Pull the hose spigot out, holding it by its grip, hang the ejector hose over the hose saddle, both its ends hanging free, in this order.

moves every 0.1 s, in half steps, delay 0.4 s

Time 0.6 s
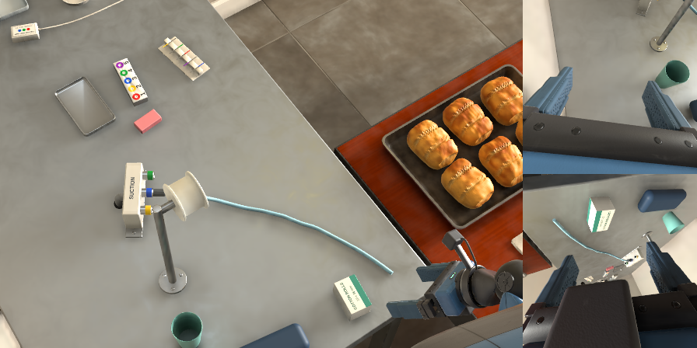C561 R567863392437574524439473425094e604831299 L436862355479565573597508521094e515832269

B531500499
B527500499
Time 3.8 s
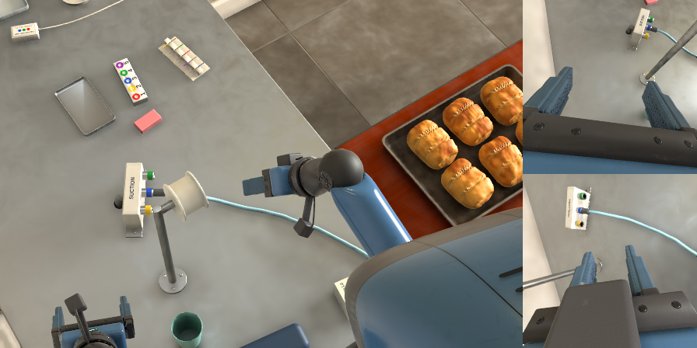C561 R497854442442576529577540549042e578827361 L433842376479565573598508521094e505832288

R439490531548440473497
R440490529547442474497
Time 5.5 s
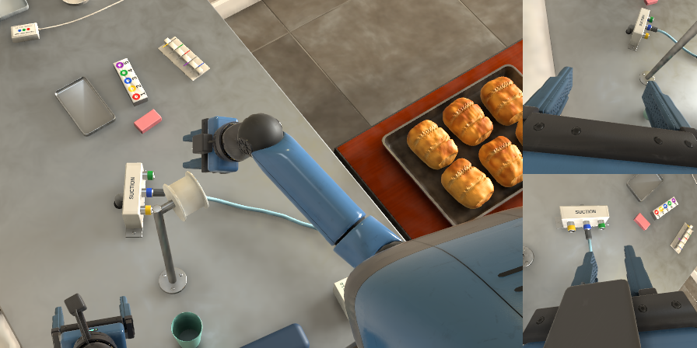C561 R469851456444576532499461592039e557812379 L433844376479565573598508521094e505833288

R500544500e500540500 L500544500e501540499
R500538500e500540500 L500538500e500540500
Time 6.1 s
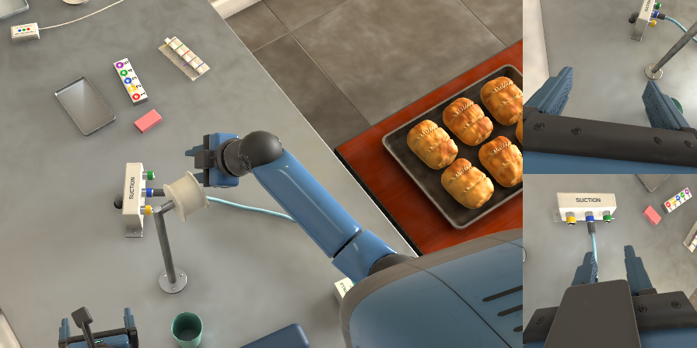C561 R469866456444576532499461592039e557825378 L433858376479565573598507521094e506846288

R500538500e500540500 L500538500e500540500
R501538499e500540500 L500538500e500540500
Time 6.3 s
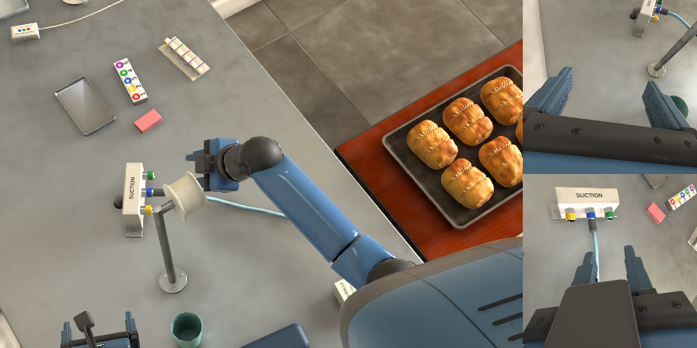C561 R469871456444576532499461592039e557830378 L433864376479565573598508521094e506850288

R501538499e500540500 L500538500e500540500
R500534500e500540500 L501534499e499540501
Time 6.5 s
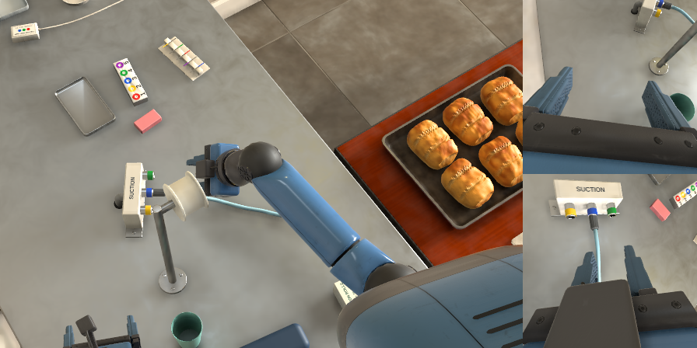C561 R469876456444576532499461592039e557834378 L433869376479565573598508521094e506855288

R500524500e499538501 L501524499e497540503
R500512500e499522501 L500512500e497524503
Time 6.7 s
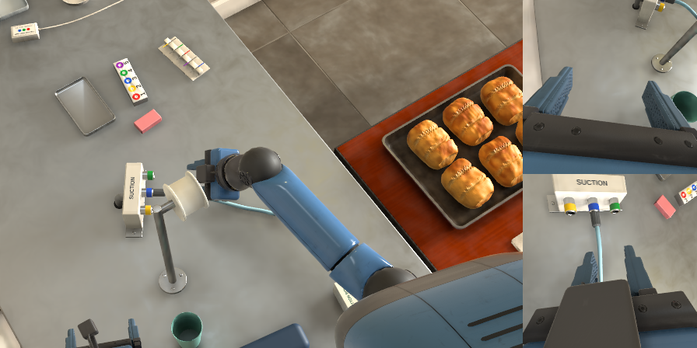C561 R469879456444576532499461592039e557839378 L433872376479565573598508521094e506859288

hold
hold
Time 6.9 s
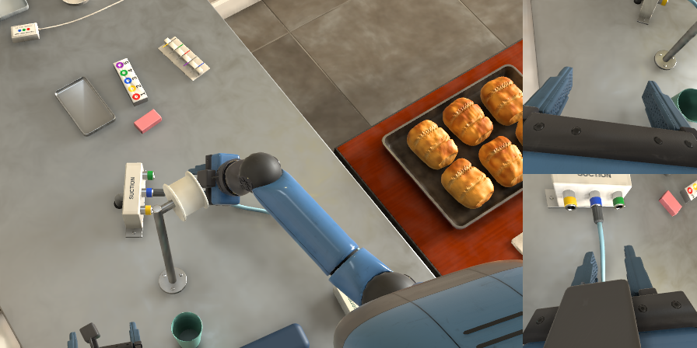C561 R469883456444576532499461592039e557843378 L433876376479565573598508521094e506864288

hold
hold
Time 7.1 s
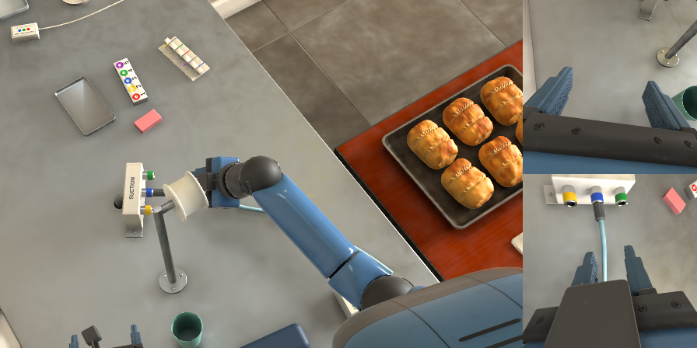C561 R469885456444576532499461592039e557846379 L433877376479565573598508521094e505867288

R477508499500500500497
R453516499
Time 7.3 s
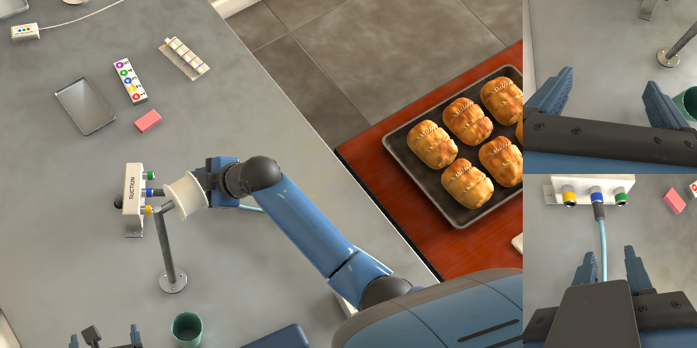C561 R469885456444576532499461592039e557846379 L433877376479565573598508521094e505867288

R446518500
R449518500
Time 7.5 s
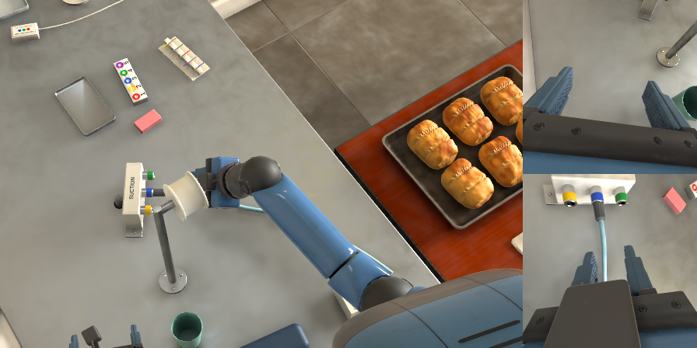C561 R469885456444576532499461592039e557846379 L433877376479565573598508521094e505867288

R460518501500502500496
R471518504500502500494
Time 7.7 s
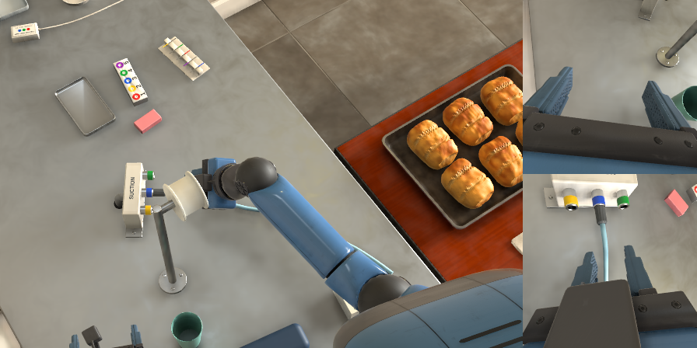C561 R464887456444576532499461592039e553843380 L433877376479565573598508521094e505867288

R480518507
R484516506
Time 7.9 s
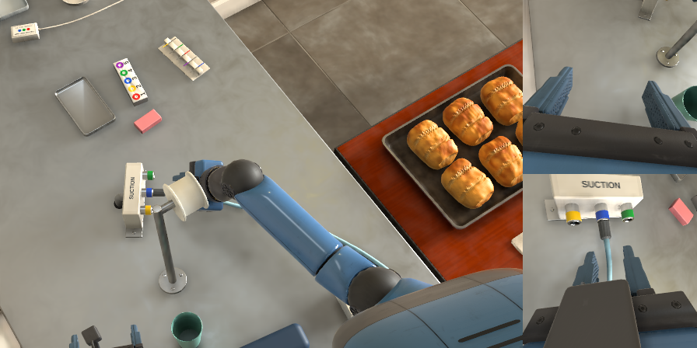C561 R457889456444576532499461592032e549839382 L433877376479565573598508521094e505867288

R490512504
hold
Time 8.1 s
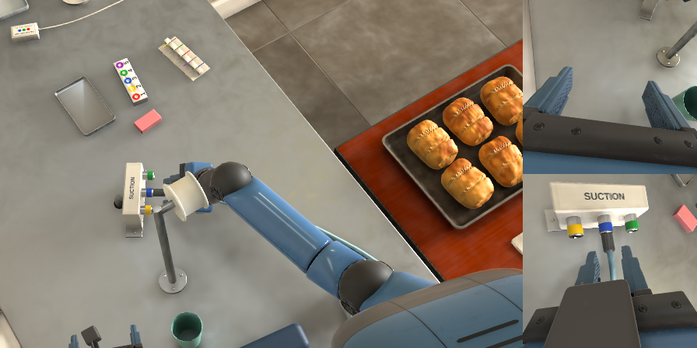C561 R454892456444576532500461592030e546835383 L433877376479565573598508521094e505867288

hold
R501498499500500500470
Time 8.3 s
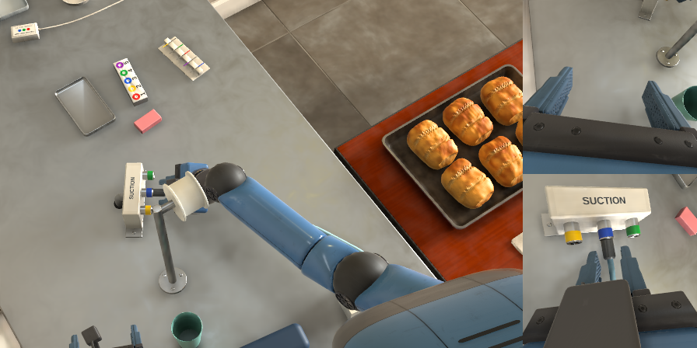C561 R453893457444576532500461592030e543831385 L433877376479565573598508521094e505867288

hold
hold
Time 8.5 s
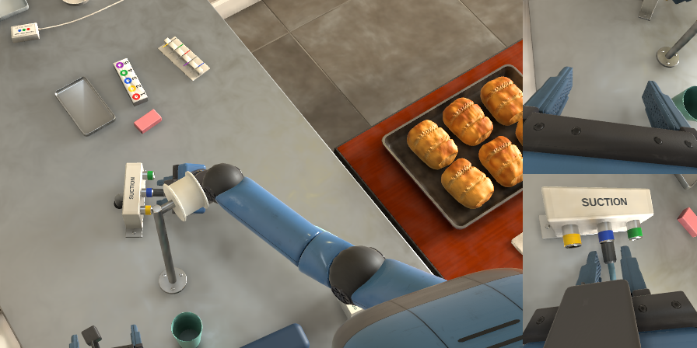C561 R453894457444576532500461592030e543830385 L433877376479565573598508521094e505867288

hold
hold
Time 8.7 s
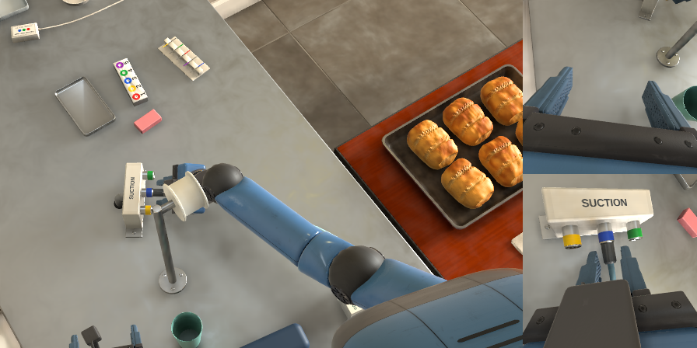C561 R453893457444576532500461592030e543830385 L433877376479565573598508521094e505867288

hold
hold
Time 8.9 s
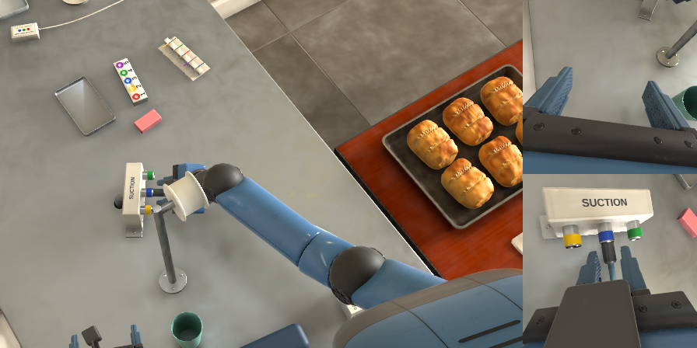C561 R453893457444576532500461592023e543830385 L433877376479565573598508521094e505867288

hold
hold
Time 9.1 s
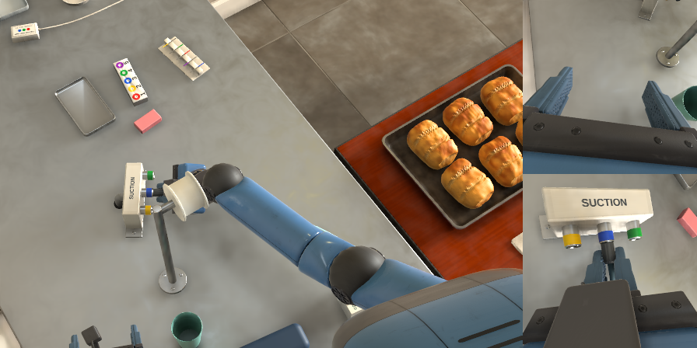C561 R453893457444576532500461592015e543830385 L433877376479565573598508521094e505867288

hold
R500500497
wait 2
R517498498500498500500
R533498497
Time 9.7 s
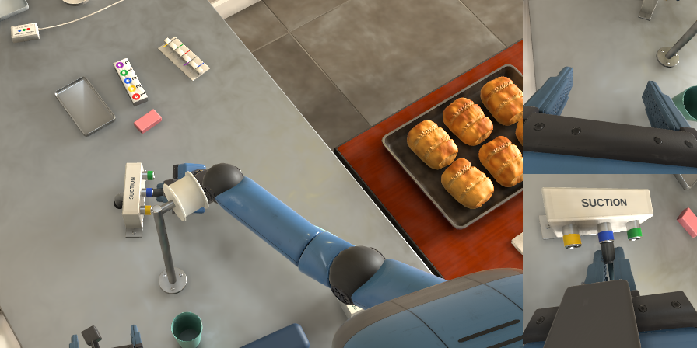C561 R453893457444576532500461592014e543830385 L433877376479565573598508521094e505867288

R545498497
R548500494499498499500
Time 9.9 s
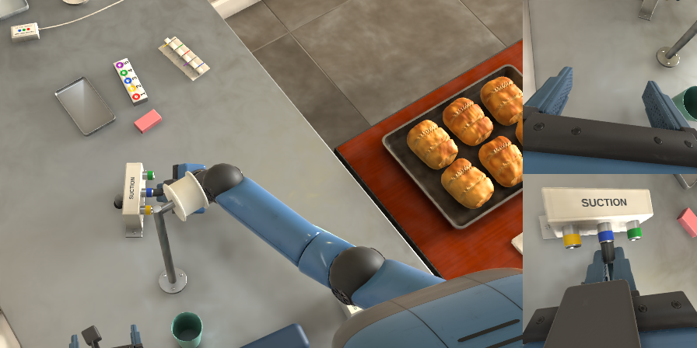C561 R453893457444576532500461592014e543831385 L433877376479565573598508521094e505867288

R537508488490498498500
R523518484480500499500
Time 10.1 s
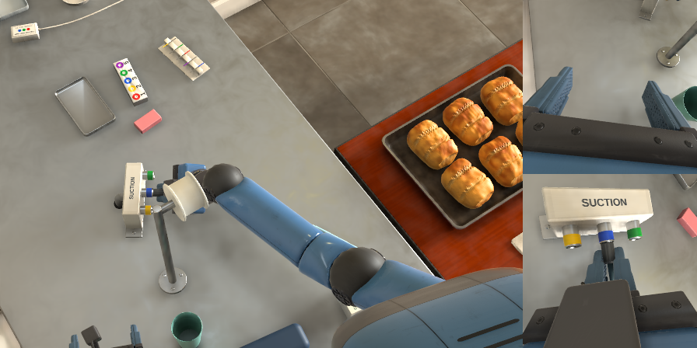C561 R453893457444576532500461592014e545834384 L432878376479565573598507521094e505867288

R511526482476500500500
R501526480476500500500
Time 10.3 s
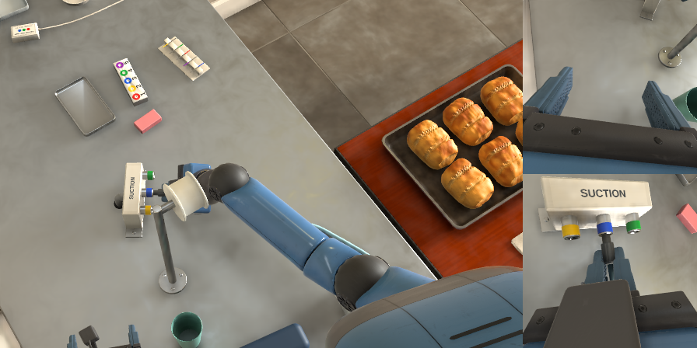C561 R458894457444577532499461592014e549839382 L432878376480565573598507521094e505867288

R501516486483500499500
hold
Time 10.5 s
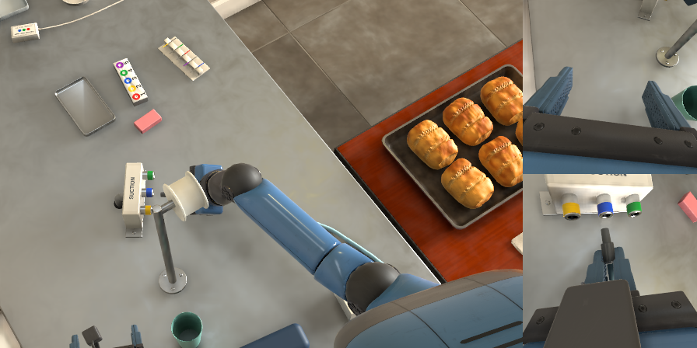C561 R463894455444578528499466594014e551839383 L434877376479565574598508521094e506867288

hold
hold
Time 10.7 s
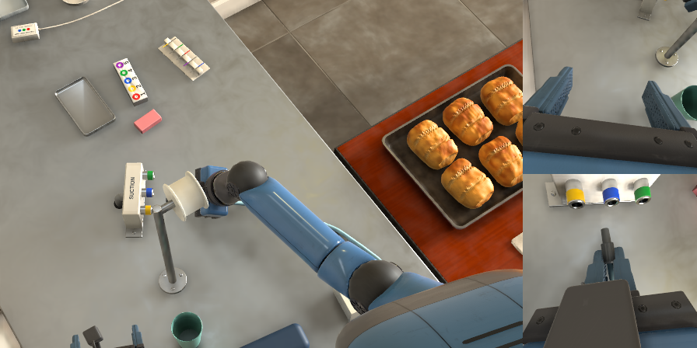C561 R463898453444580520499475597014e550838384 L433877376479565573598508521094e505867288

R500500500500500500516
hold
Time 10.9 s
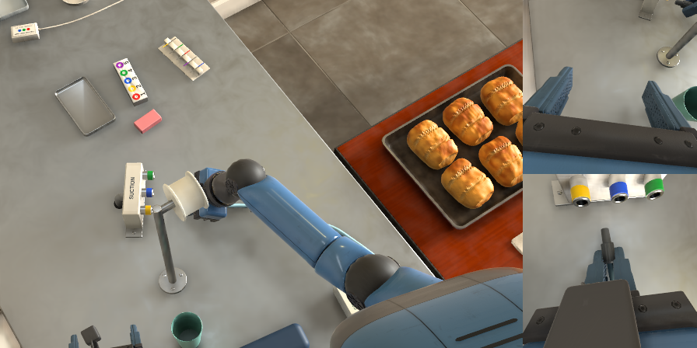C561 R463899452444581516499480598014e550837385 L433878376479565573598507521094e505867288

hold
R500498500
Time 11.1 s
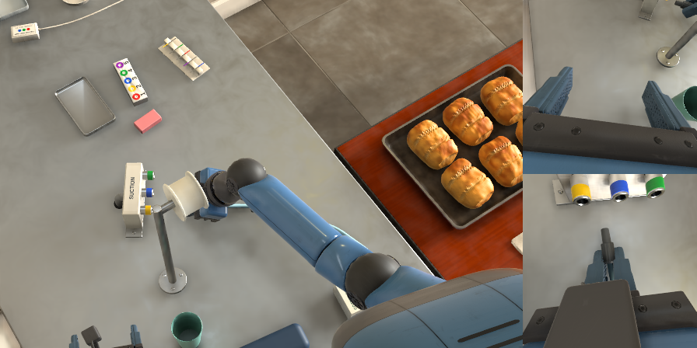C561 R463899452444581516499480598014e550837385 L433877376479565573598508521094e505867288

hold
hold
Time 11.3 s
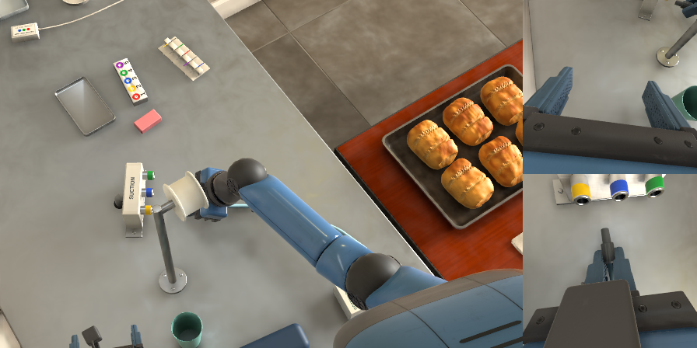C561 R463899452444581516499480598014e550837385 L433877376479565573598508521094e505867288

hold
R513478499497504500500
